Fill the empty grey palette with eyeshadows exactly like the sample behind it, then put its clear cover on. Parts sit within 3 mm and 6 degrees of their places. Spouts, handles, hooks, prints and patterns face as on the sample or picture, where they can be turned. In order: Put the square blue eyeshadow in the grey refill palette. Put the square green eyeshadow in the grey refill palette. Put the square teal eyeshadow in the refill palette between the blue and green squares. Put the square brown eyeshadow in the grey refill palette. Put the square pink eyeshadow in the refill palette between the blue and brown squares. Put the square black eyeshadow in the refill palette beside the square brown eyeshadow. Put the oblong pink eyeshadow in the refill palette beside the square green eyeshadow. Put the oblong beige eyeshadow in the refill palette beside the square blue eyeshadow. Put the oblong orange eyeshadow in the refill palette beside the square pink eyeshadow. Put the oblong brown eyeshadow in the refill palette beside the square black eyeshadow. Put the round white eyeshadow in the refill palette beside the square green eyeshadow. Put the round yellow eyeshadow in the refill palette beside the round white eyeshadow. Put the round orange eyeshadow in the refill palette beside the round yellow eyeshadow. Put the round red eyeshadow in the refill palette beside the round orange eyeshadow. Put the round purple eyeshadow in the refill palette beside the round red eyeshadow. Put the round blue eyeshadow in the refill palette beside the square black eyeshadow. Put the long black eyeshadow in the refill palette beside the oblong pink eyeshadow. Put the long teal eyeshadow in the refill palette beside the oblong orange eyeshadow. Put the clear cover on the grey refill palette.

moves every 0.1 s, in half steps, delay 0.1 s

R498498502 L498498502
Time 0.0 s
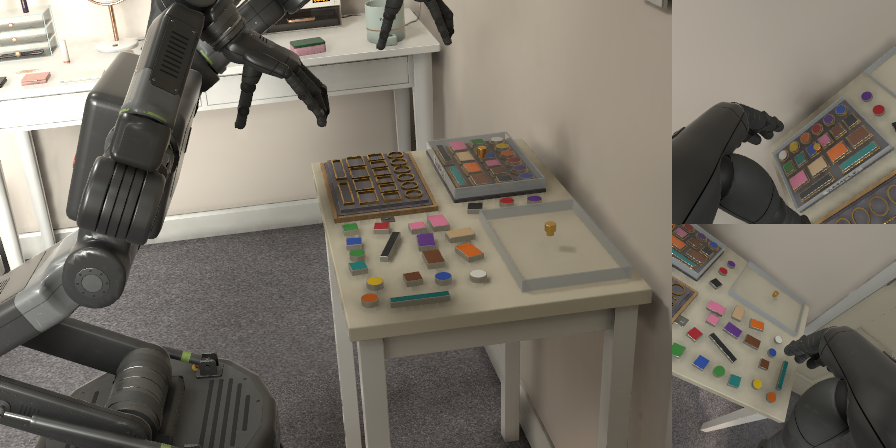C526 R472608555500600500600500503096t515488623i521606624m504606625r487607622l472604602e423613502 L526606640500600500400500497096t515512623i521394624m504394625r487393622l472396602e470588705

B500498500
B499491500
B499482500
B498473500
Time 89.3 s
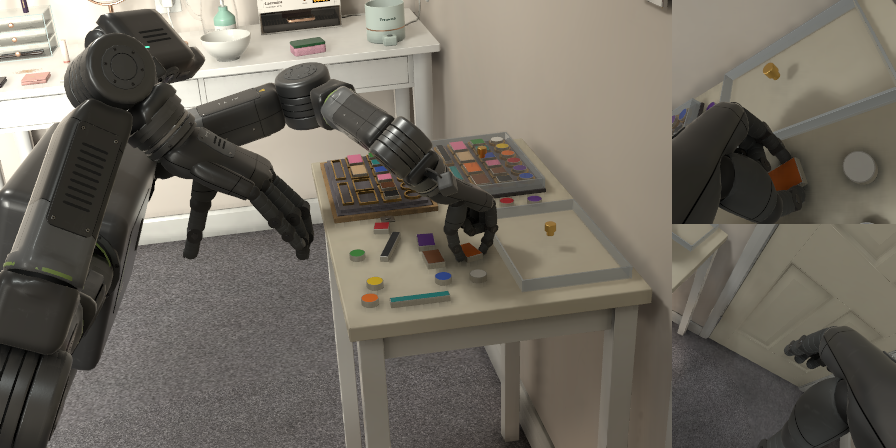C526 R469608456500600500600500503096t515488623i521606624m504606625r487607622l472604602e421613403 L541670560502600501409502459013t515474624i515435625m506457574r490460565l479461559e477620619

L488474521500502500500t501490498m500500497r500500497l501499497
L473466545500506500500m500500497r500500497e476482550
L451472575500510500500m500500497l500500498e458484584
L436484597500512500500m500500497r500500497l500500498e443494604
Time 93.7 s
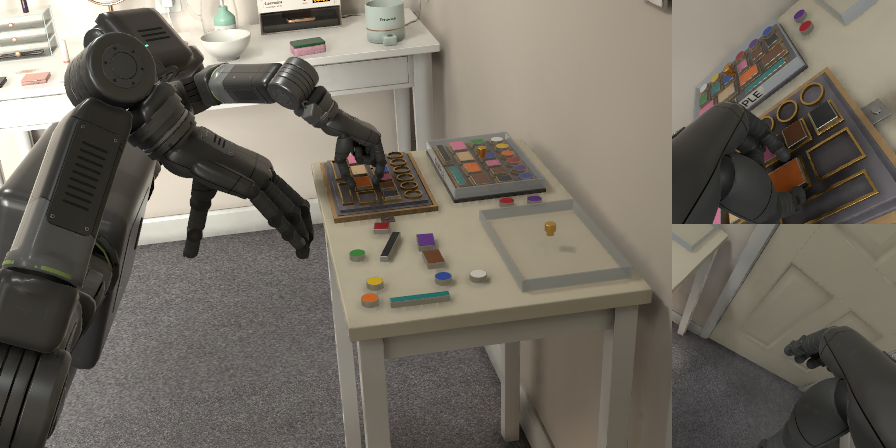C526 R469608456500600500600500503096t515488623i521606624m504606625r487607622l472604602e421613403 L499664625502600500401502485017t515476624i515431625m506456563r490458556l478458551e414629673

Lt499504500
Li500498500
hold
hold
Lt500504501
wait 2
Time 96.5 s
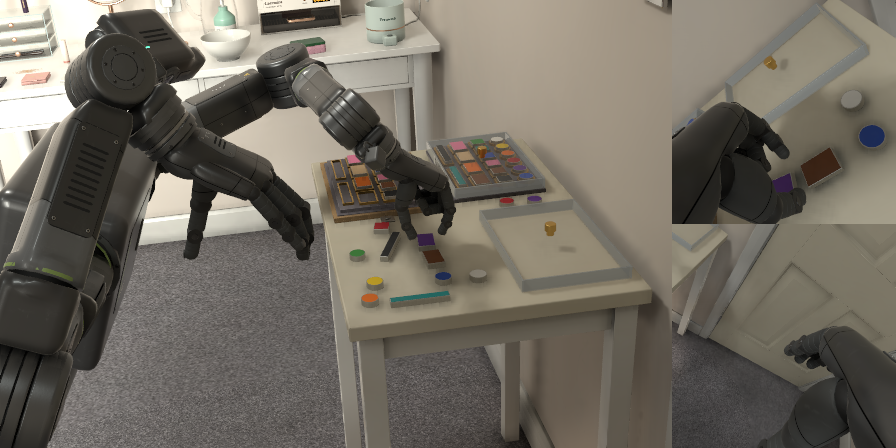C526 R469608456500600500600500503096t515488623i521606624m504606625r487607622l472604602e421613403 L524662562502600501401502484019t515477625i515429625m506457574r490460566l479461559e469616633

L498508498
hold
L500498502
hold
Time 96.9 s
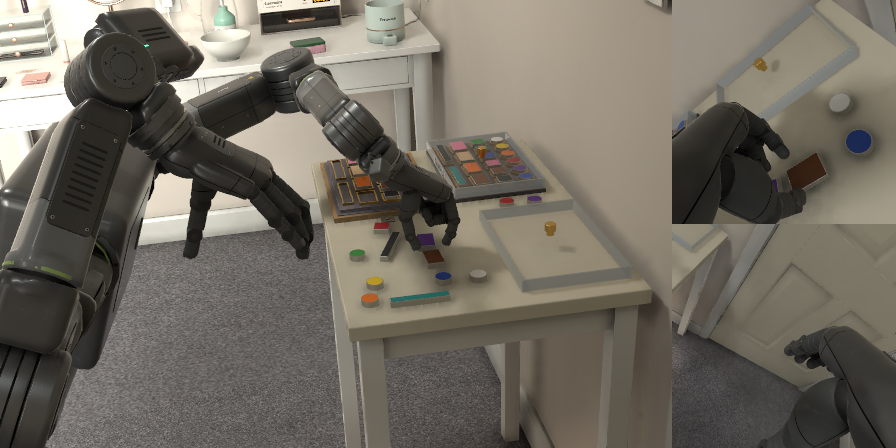C526 R469608456500600500600500503096t515488623i521606624m504606625r487607622l472604602e421613403 L525665561502600501401502484019t515477625i515429625m506457574r490460566l479461559e470617631

L500504502
L498516502
L498524502
L498526502
L500516502
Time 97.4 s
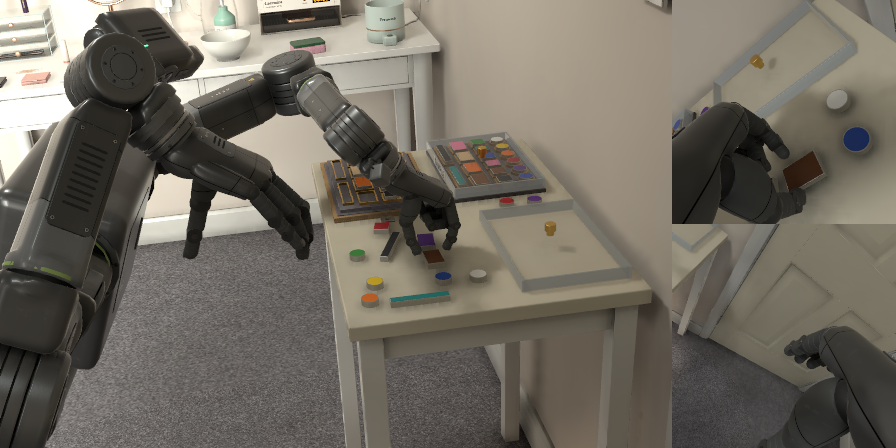C526 R469608456500600500600500503096t515488623i521606624m504606625r487607622l472604602e421613403 L525668561502600500401502484019t515477625i515429625m506457574r490460566l479461559e470618631

L500508502
hold
L498500502
hold
Lt500496500i499502500
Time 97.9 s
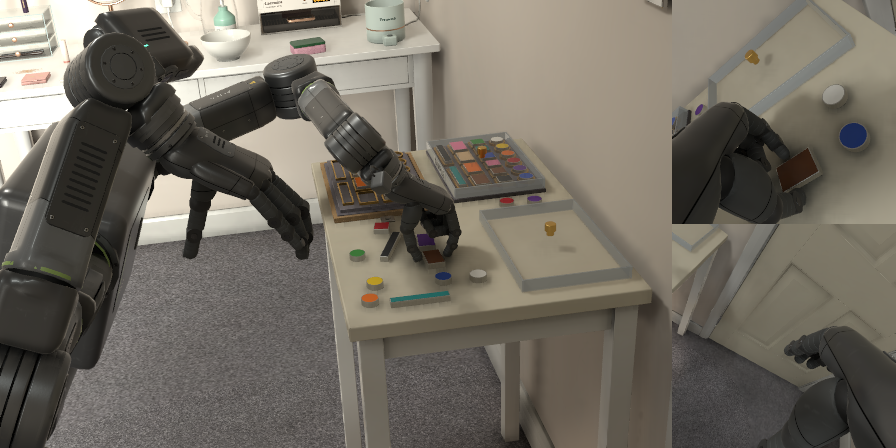C526 R469608456500600500600500503096t515488623i521606624m504606625r487607622l472604602e421613403 L525670561502600500401502484019t515477625i515429625m506457574r490460566l479461559e471620631

Lt500494500i499504500
Li500504500
Lt500494500i500505500
Lt500494500i500505500
Lt500497499i500502500
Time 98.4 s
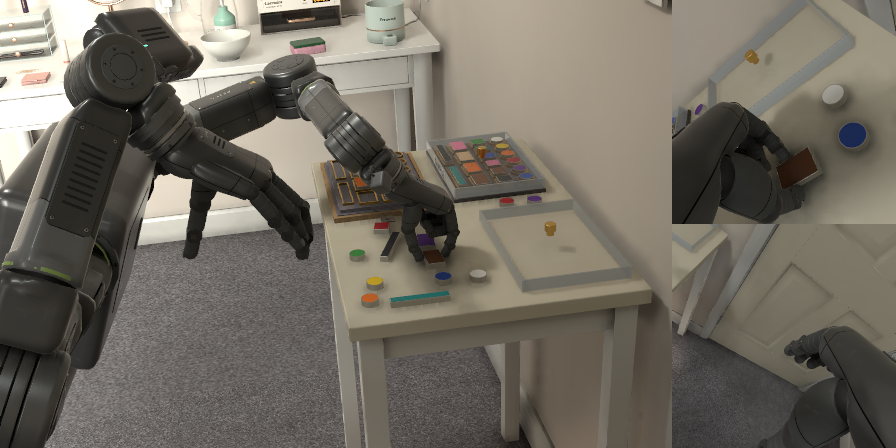C526 R469608456500600500600500503096t515488623i521606624m504606625r487607622l472604602e421613403 L525670561502600500401502485014t515473625i515433626m506457574r490460566l479461559e471620631

Lt501492497i501506498m500500498r500500498l500500499
Lt501490497i501508498m500500497r500500497l500500497
L498496502i501508498m500500497l501500497
L498474502t501490498i501508498m500500497r500500497
L498446504m500500497r500500497l501499498
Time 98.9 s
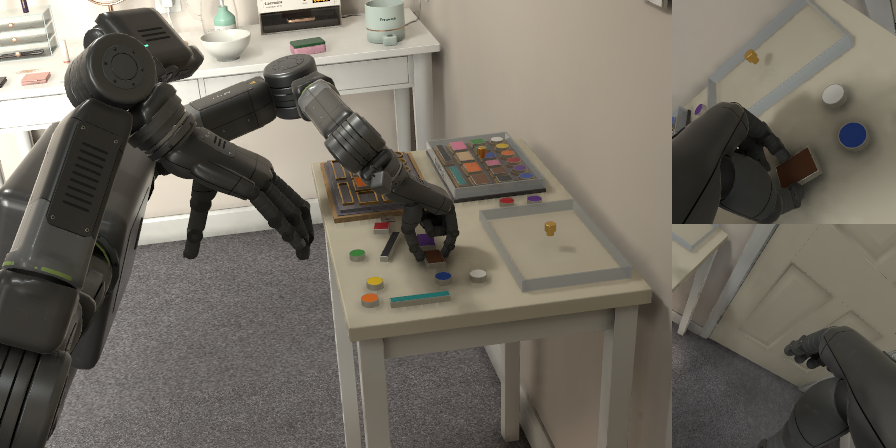C526 R469608456500600500600500503096t515488623i521606624m504606625r487607622l472604602e421613403 L525670561502600500401502484012t515472624i515433625m507457572r490460564l479461557e471620631

L492414515m500500497l500500498e485458508
L484402532m500500497r500500497l500500498e473452523
L470418565500502500500m500500497l500500498e456466553
L457452594i501509498m500500497r500499497l500499498e440492580
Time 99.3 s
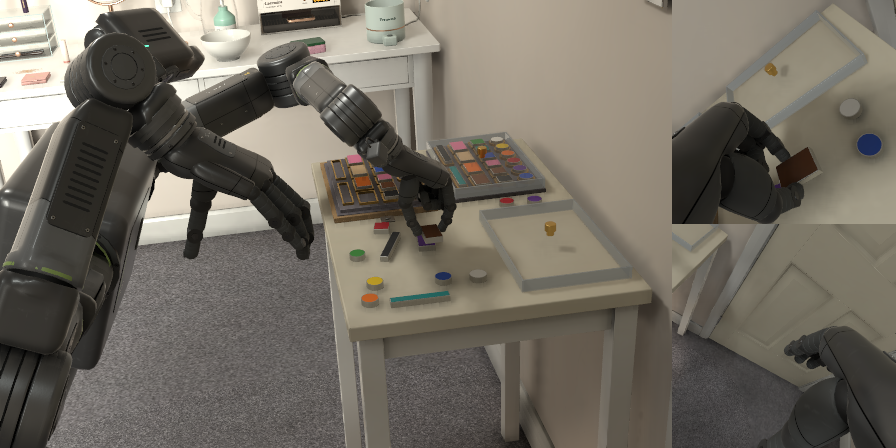C526 R469608456500600500600500503096t515488623i521606624m504606625r487607622l472604602e421613403 L524657563502600500401502484012t515472624i515433625m507457568r490460561l479460555e468613633

L446480615e424510598
L446490618500502500500m500499497r500499498l500499498e416520595
L444490616500502500500e407522592
L444492614e402526583
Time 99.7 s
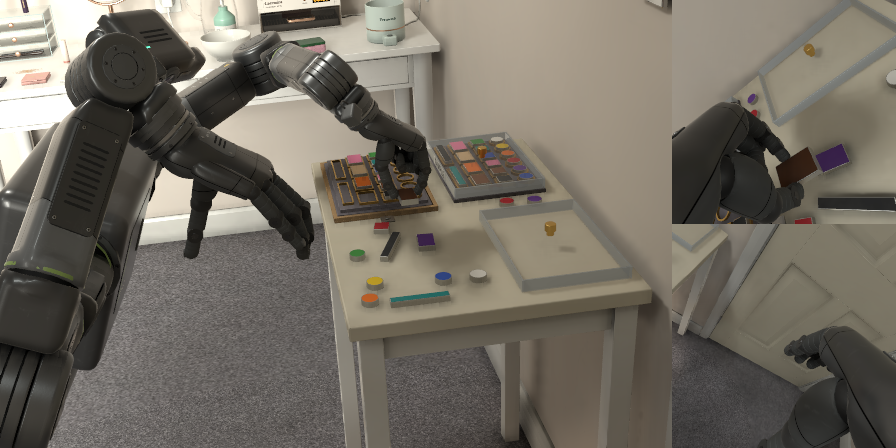C526 R469608456500600500600500504096t515488623i521606624m504606625r487607622l472604602e421613403 L515650583502600500401502486012t515472624i515433625m507456565r490459558l478459552e454613650

L444494616500502502500m500499499r500499499l500499499
L448500615
L454526597500502500500
L465554578t500491498r499499499
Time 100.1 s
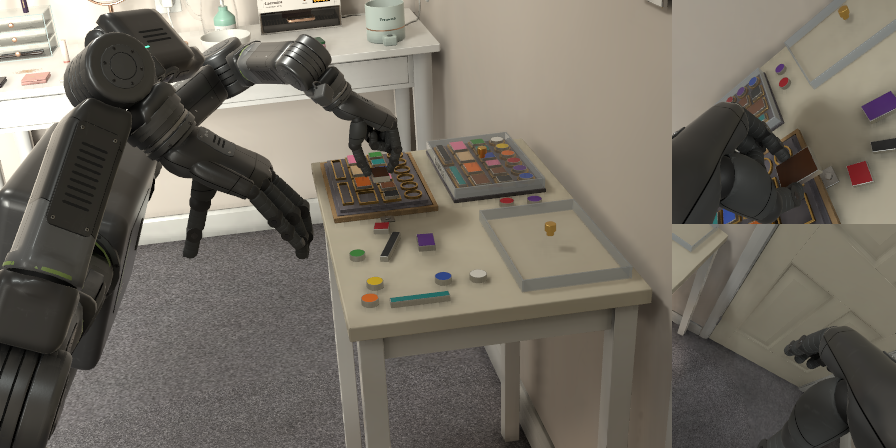C526 R469608456500600500600500503096t515488623i521606624m504606625r487607622l472604602e421613403 L505650604502600500401502487012t515472624i515433625m507455563r490458556l478458551e434619665

L479566546
L490560519
L498536500
hold
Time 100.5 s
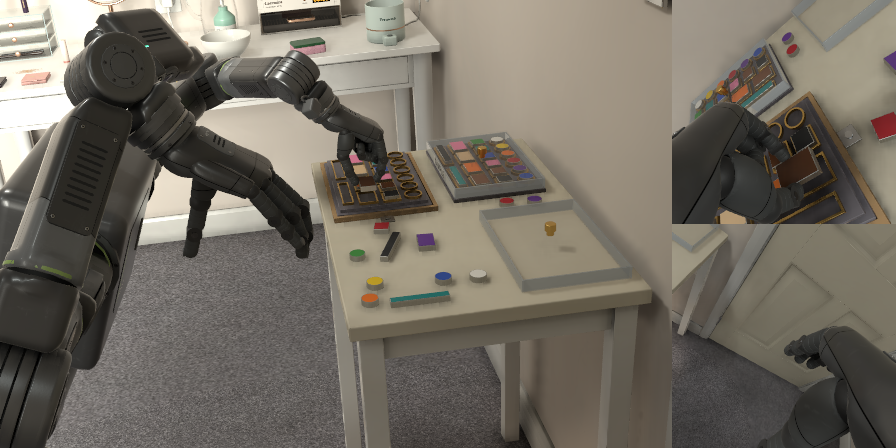C526 R469608457500600500600500503096t515488623i521606624m504606625r487607622l472604602e421613403 L500661615502600500401502488013t514472624i515433625m507455563r490458556l478458551e422627671

hold
hold
L496500500
L494504499500498500500
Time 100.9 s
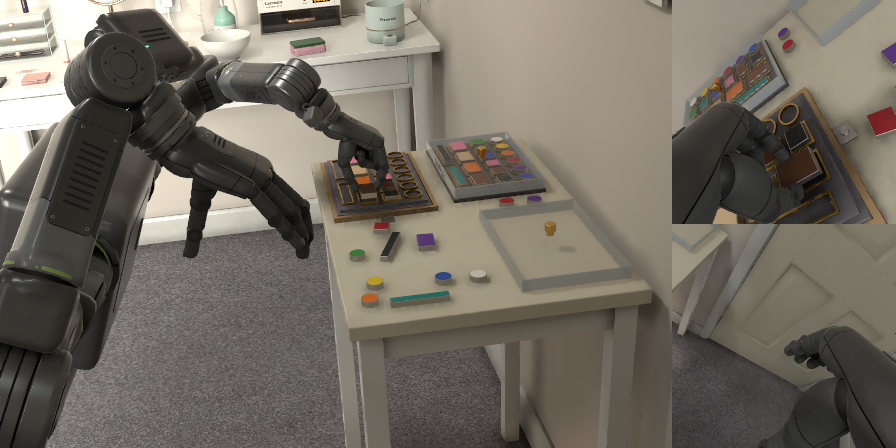C526 R469608456500600500600500503096t515488623i521606624m504606625r487607622l472604602e421613403 L500663615502600500401502487013t514472624i515433625m507455563r490458556l478458551e422627671

L494508499
L496508500
L498506500
hold
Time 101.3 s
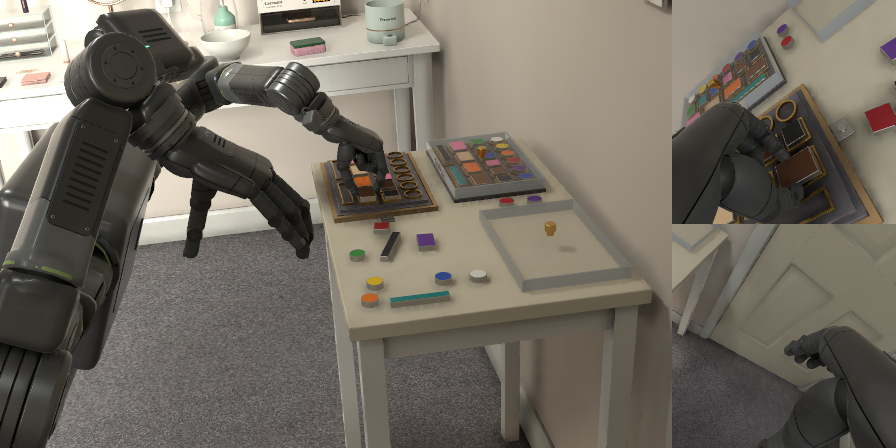C526 R469608456500600500600500503096t515488623i521606624m504606625r487607622l472604602e421613403 L500664615502600500401502487013t514472624i515433625m507455563r490458556l478458551e422628671

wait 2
Lt501496499i501505499
Lt500501500i500501500
Li500499500
Lt500502500i500498500
Lt500502500i500498500
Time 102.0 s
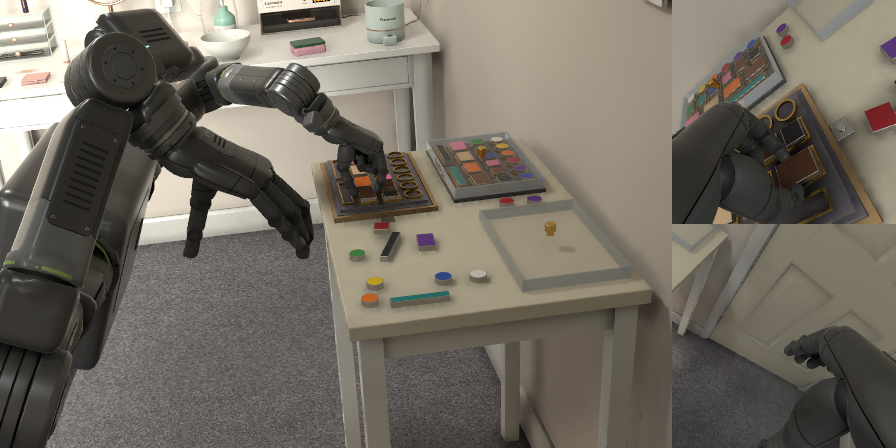C526 R469608456500600500600500503096t515488623i521606624m504606625r487607622l472604602e421613403 L500665615502600500401502487014t515473624i515432626m507455563r490458556l478458551e422628671

Lt500504500i500498500
Li500498500
Lt500505501i500499500
Lt500505501
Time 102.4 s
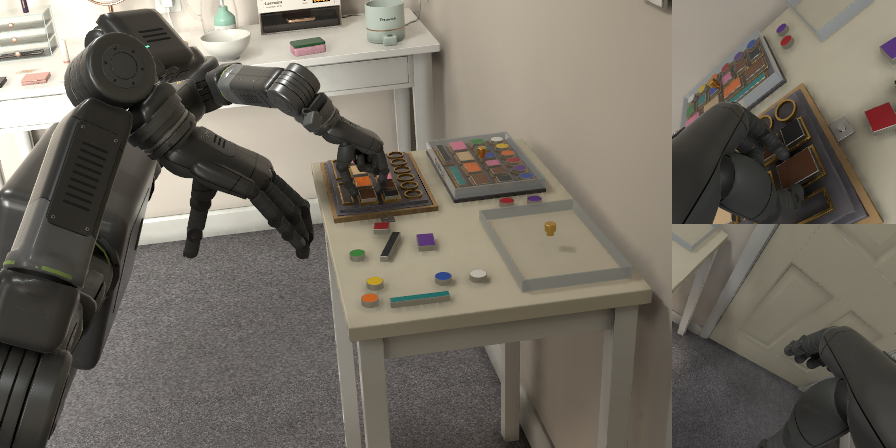C526 R469608456500600500600500503096t515488623i521606624m504606625r487607622l472604602e421613403 L500665615502600500401502487016t514473624i515430626m507455563r490458556l478458551e422628671

Lt500506501
hold
Lt500507501
hold
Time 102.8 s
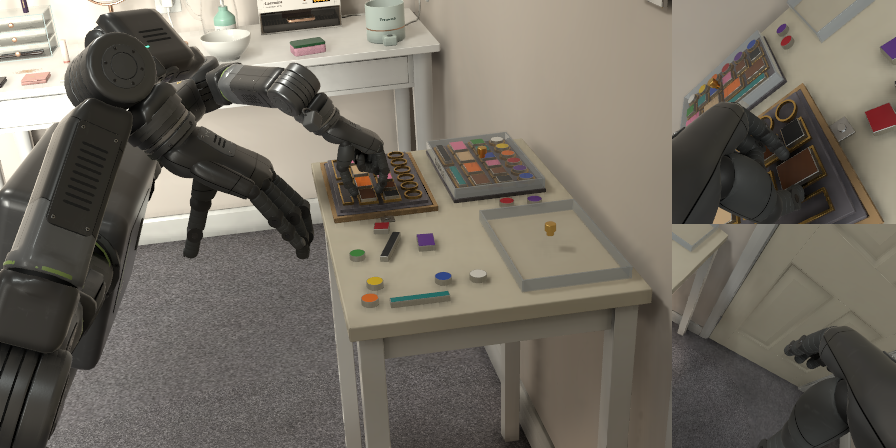C526 R469608456500600500600500503096t515488623i521606624m504606625r487607622l472604602e421613403 L500664615502600500401502487017t514474624i515430626m507455563r490458556l478458551e422628671

Lt500508501
hold
Lt500509501
L498496500t500509500
L498492500t500510500
L496490500
L498486498t500505501m500500501r500500501
L505478489500502500500t500497501m500501505r500502503l500501501
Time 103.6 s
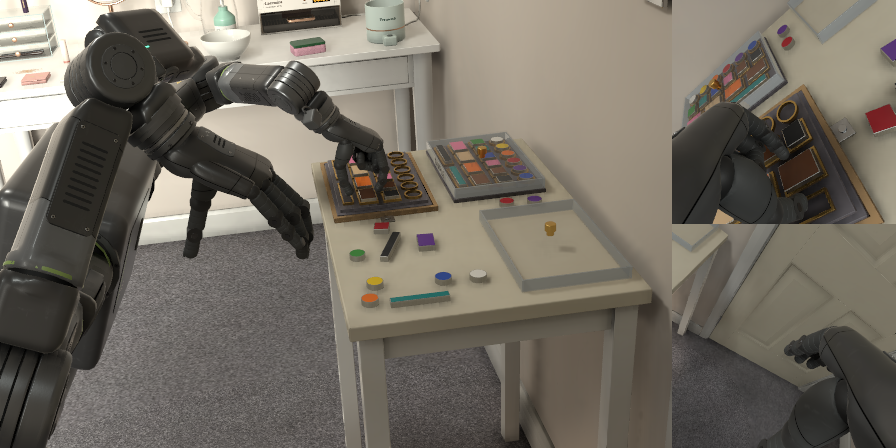C526 R469608456500600500600500503096t515488623i521606624m504606625r487607622l472604602e421613403 L500663615502600500401502487026t514483624i515429626m507455563r490458556l478458551e422628671

L515472474500506500500t500494500m500501506r500502506l501502505e534478486
L531476445500514500500m500500506r500501504l500502504
L544486421500520500500m499500506r500500503l501502506
L554496402500524500500m499501505r500500502
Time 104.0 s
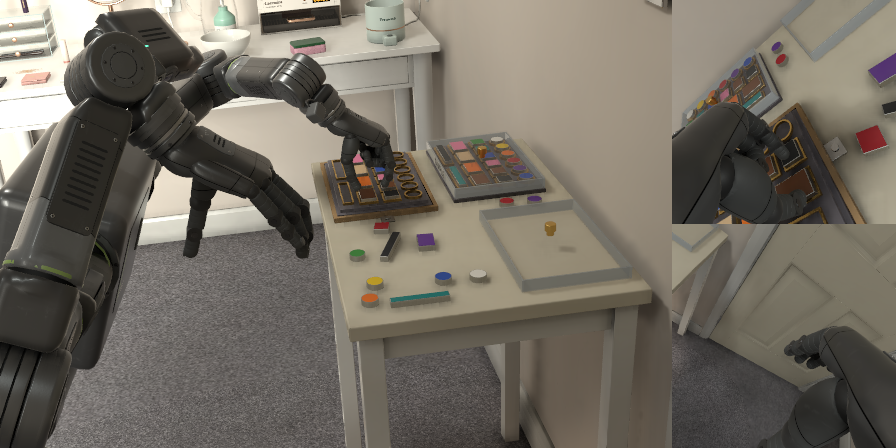C526 R469608457500600500600500503096t515488623i521606624m504606625r487607622l472604602e421613403 L504659608502600500400502492021t514478624i515429626m507456569r490460561l478460555e427624669

L558498398500526500500l501500504
L556498398500526498500i500501500m500500502r500500502e589482442
L556498398500528498500r500500502l500500501e584482437
L554498398500526498500r500500502e580486433
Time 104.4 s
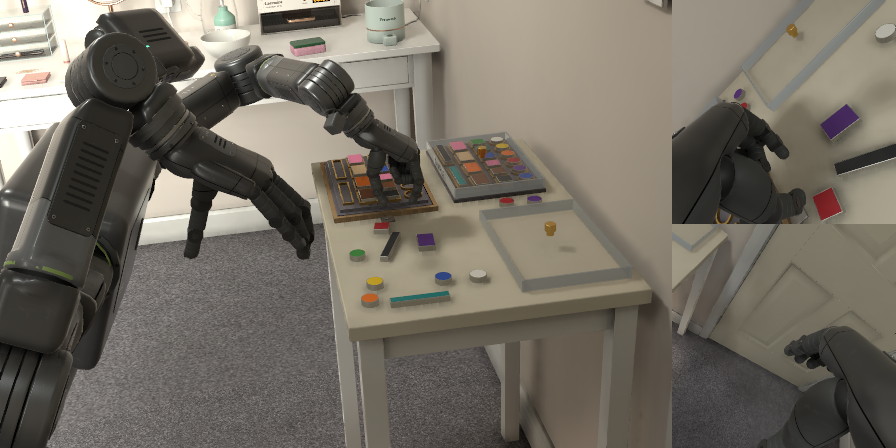C526 R469608456500600500600500503096t515488623i521606624m504606625r487607622l472604602e421613403 L515659588501600500400501509020t514477624i515429626m506457573r490460564l479461559e445621659

L556500398498526500500r500500502e574492432
L556500398498526500500
L556498400498526498500
L556498400500526498500
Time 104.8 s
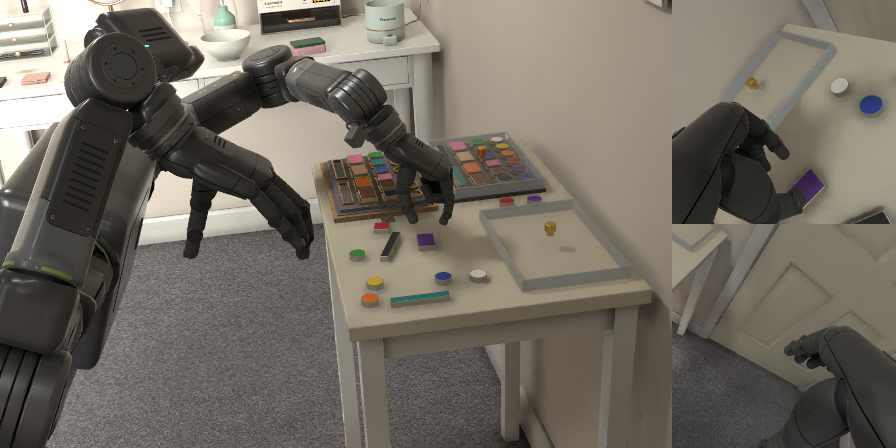C526 R469608456500600500600500503096t515488623i521606624m504606625r487607622l472604602e421613403 L526660569501600500404501527020t514477624i515429626m506457574r490460566l478461559e460619646

L556500402500526498500
L553502406498526498500e550504417
L548508413498522498500
L535518438498516498500
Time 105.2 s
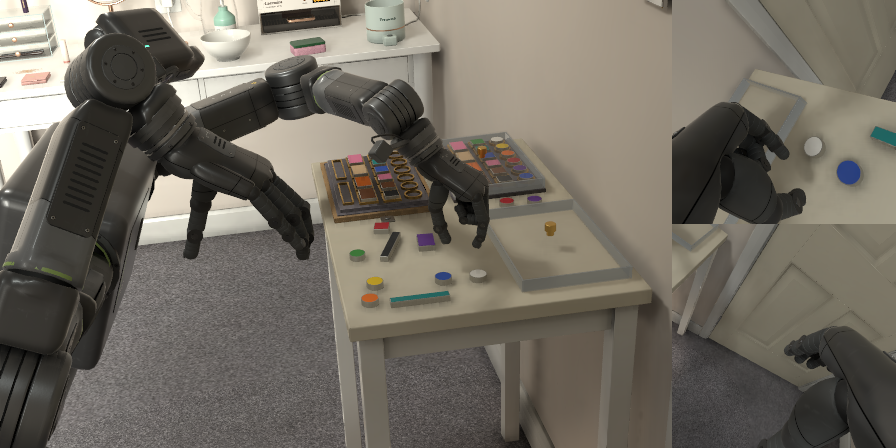C526 R469608456500600500600500503096t515488623i521606624m504606625r487607622l472604602e421613403 L537660549501600500410501543020t514477624i515429626m506457574r490460566l478461559e472620630

L520528466
L507522491
L500510500
L498498502500500500500
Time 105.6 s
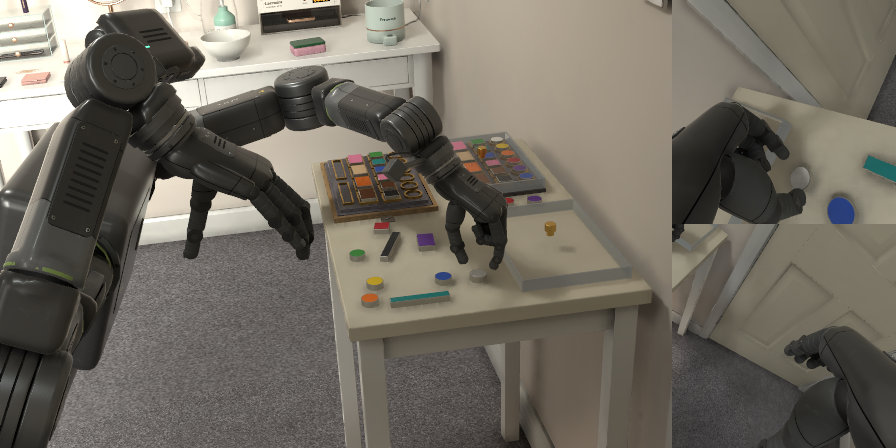C526 R469608456500600500600500503096t515488623i521606624m504606625r487607622l472604602e421613403 L541665543502600499412502548020t514477624i515429626m506457574r490460566l478461559e476622622

hold
hold
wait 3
L498496504
hold
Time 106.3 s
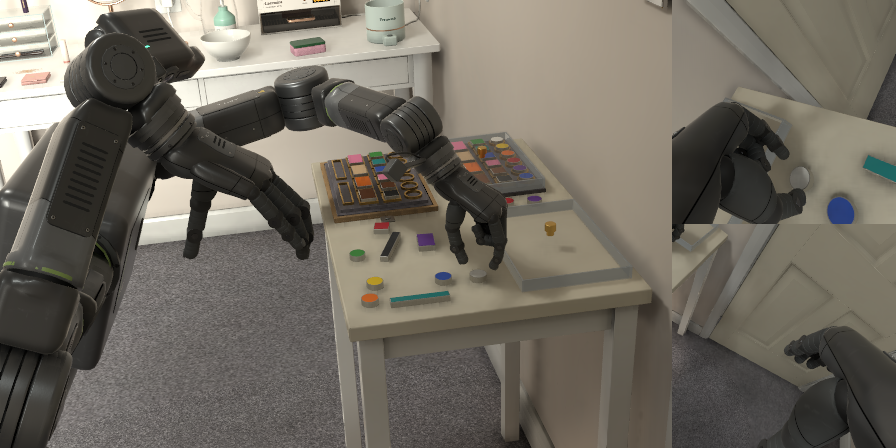C526 R469608456500600500600500503096t515488623i521606624m504606625r487607622l472604602e421613403 L541665543502600499412502548020t514477624i515429626m506457574r490460566l478461559e476622621

hold
hold
L498510502
L498522502
L498530502498500500500
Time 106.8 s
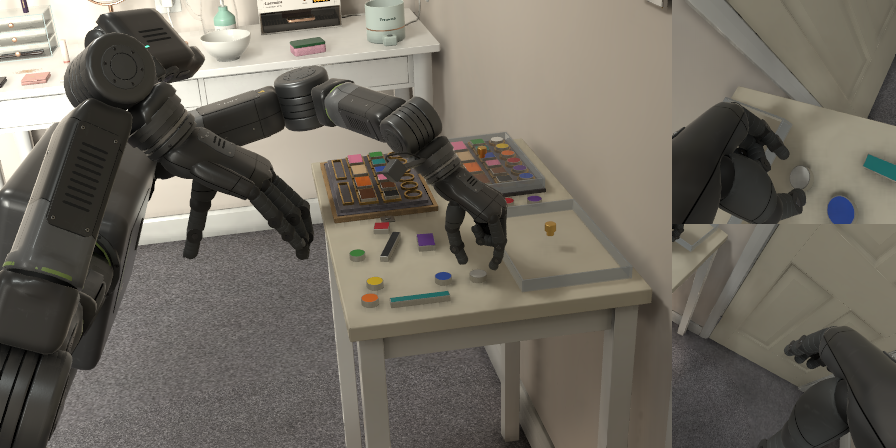C526 R469608456500600500600500503096t515488623i521606624m504606625r487607622l472604602e421613403 L541666543502600499412502548020t514477624i515429626m506457574r490460566l478461559e476622622

L498524502
L498514502
hold
hold
